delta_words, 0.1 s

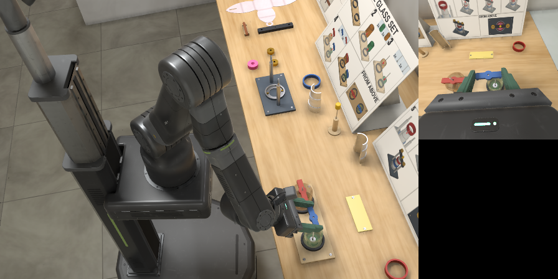R 134 1110 578, 78 61 16, 20 0 -98, 59. Camera 1226, -9 79 60, 99 11 0

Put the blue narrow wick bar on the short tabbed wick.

R right 2 down 5 near 16 cw 3 close 10
